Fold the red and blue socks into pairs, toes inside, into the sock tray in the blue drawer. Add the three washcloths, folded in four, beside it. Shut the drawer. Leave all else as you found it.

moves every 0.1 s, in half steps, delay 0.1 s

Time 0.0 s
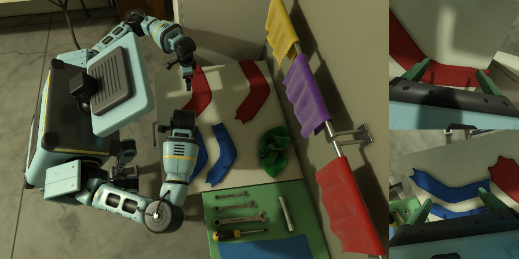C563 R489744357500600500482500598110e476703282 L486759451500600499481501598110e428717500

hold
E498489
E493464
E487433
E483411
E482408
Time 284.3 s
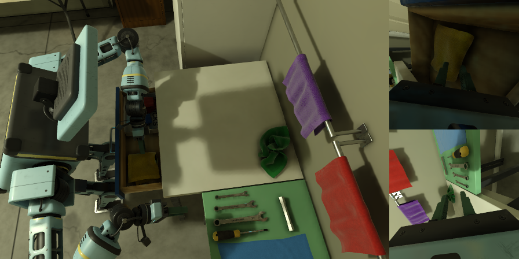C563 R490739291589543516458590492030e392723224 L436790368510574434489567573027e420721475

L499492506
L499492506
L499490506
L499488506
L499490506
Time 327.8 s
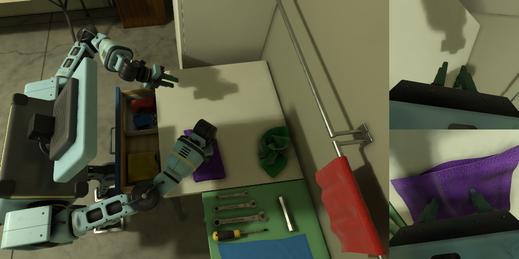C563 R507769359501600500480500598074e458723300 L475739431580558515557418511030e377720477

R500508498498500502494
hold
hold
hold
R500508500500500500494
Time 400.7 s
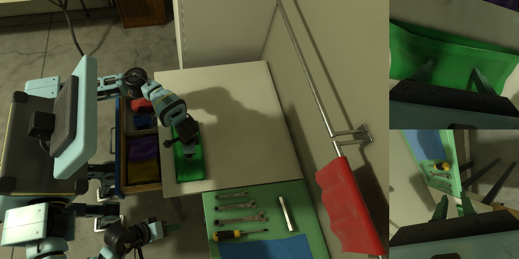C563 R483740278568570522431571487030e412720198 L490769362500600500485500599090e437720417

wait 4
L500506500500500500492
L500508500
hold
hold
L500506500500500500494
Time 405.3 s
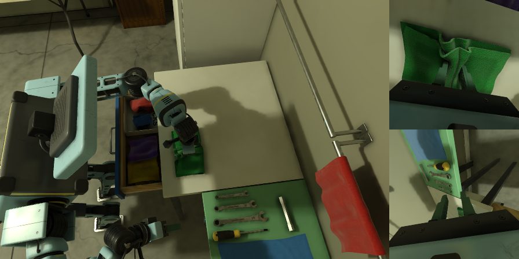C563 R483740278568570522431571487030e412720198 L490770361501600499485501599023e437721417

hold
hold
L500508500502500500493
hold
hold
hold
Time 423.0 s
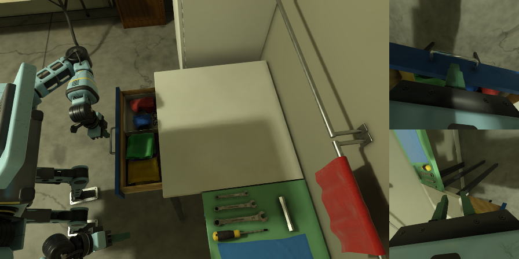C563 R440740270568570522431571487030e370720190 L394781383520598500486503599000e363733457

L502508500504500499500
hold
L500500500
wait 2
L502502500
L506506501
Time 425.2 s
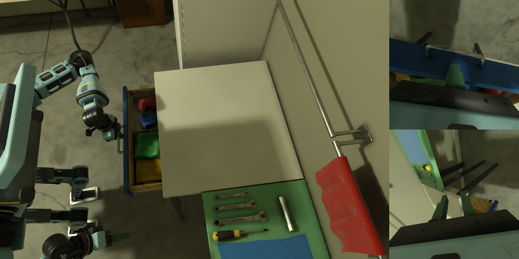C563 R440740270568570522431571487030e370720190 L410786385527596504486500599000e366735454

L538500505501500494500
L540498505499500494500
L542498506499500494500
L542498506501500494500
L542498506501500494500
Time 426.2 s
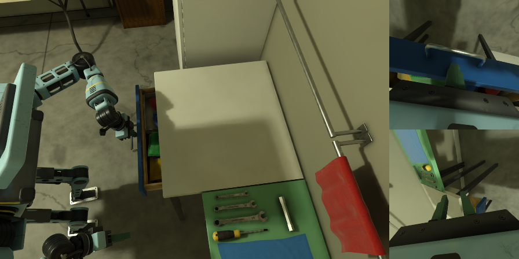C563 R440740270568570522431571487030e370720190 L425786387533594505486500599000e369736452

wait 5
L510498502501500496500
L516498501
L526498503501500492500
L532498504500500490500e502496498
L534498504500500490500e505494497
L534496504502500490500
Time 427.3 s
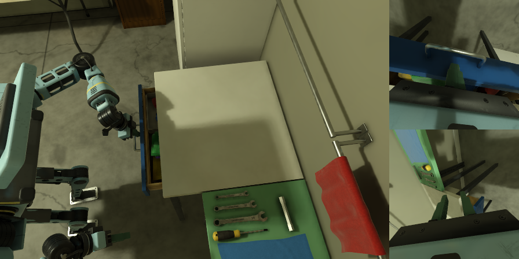C563 R440740270568570522431571487030e370720190 L430786388537593505485500599000e369735451

L534496504502500490500
L534496504502500490500
L534498504502500490500
L534498504502500490500
L534498504500500490500
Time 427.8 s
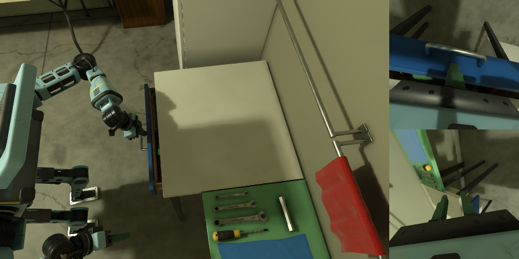C563 R440740270568570522431571487030e370720190 L438786389544589507485500599000e371736450

L534496504500500490500
L534496504502500490500
L532498504501500492500
L526498503501500494500
L518498503501500494500
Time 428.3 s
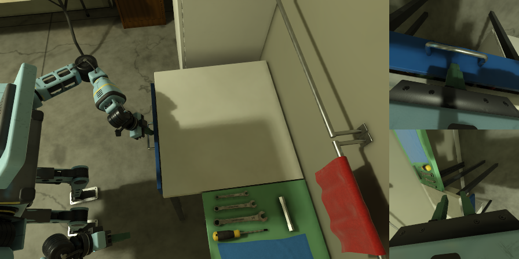C563 R440740270568570522431571487030e370720190 L445786390550586508485500599000e372737448

L512498502
hold
hold
hold
hold
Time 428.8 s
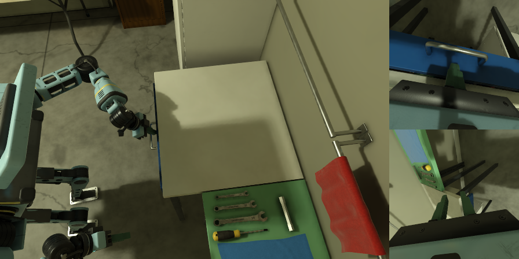C563 R440740270568570522431571487030e370720190 L449785391553584508485500599000e373737448

L502500500
L504500501
L506500501
L508502499
L506502499
L506500501
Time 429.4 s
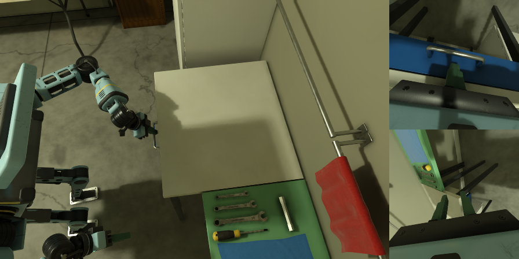C563 R440740270568570522431571487030e370720190 L450785391553584508485500599000e373737447

L506500501
L506500501e502492498
L506502501
L506500501
L506500501
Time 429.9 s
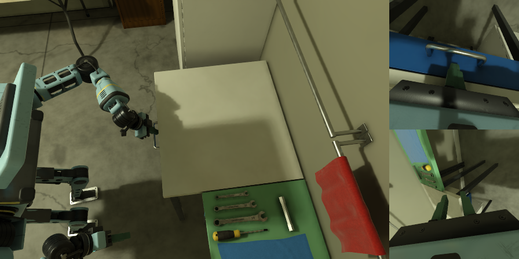C563 R440740270568570522431571487030e370720190 L452786391553584508485500599000e374736447

L508500501
L508500501500502500500
L506500501
L506500501
L508500501
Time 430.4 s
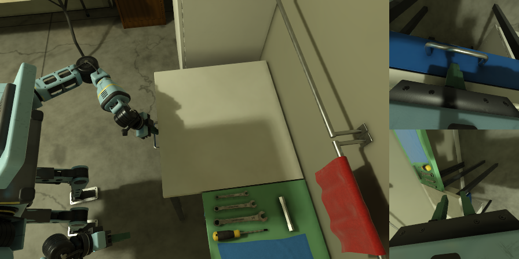C563 R440740270568570522431571487030e370720190 L453786391553585507486500599000e374736446

L512500502
L502500500500500500500
hold
hold
hold
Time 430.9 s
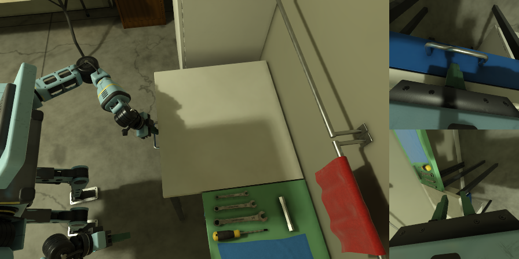C563 R440740270568570522431571487030e370720190 L453786391552585507486500599000e374736446

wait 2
R500500500500500500510 L498498500498500498510
L494496499
R500500500 L486494497
L482492499
L480488500
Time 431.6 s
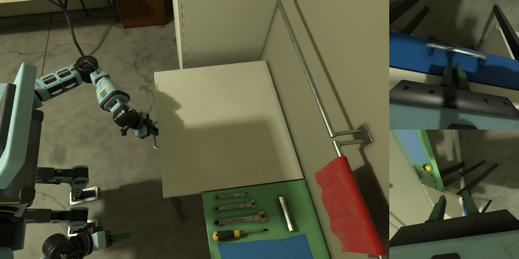C563 R440740270568570522431571487040e369720190 L451785391553585507486501599010e374736447

L478486500500498500500
L476484500
R500500500500500500520 L476484500500500500540
L475482504500500500540
L473480503500500502540
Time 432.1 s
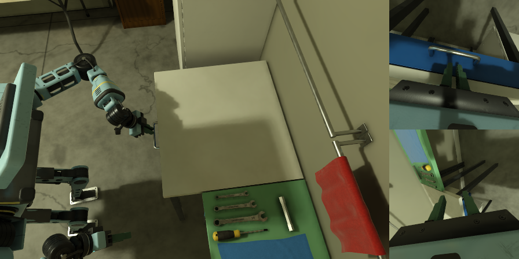C563 R440740270568570522431571487047e369720190 L445781391553584507486501599011e371735450

L470478509500500502535
L469478515
L466474518500500502500e478482520
L464470522e473476524
L462468528
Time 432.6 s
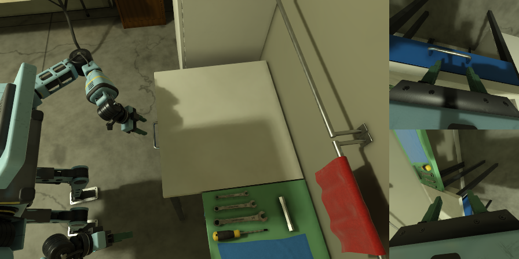C563 R440740270568570522431571487060e369720190 L438776393553585507486501599060e366732455

L460468531500500502500
L457464535
L456462539502500502500
L454460542
L456462541500500502500
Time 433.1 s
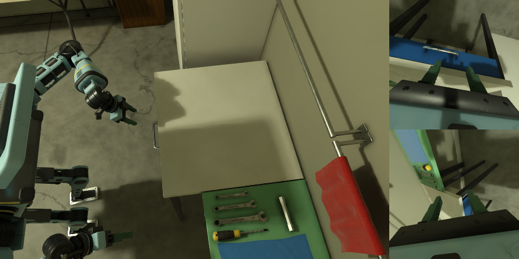C563 R440740270568570522431571487060e369720190 L426765403551586507486501599060e355727463

L463468534
L473478524500500502500
L488488512
L497496504
hold
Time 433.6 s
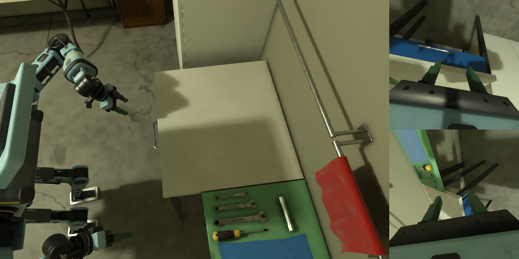C563 R440740270568570522431571487060e369720190 L418758410551586507486501599060e345724468

hold
hold
hold
hold
hold
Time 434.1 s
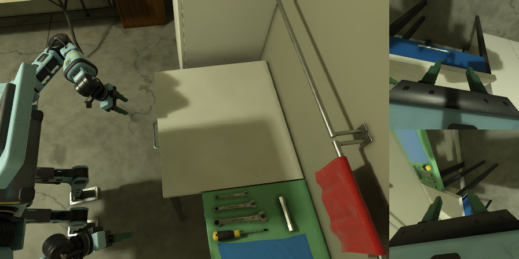C563 R440740270568570522431571487060e369720190 L418758410550586507486501599060e345724468

hold
hold
hold
hold
hold
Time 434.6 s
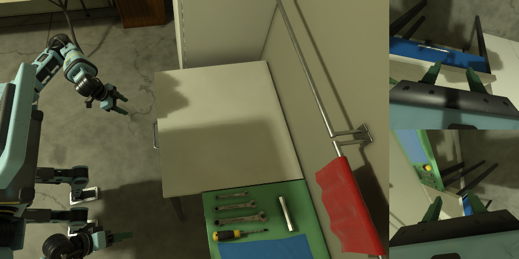C563 R440740270568570522431571487060e369720190 L418758410550586507486501599060e345724468

done
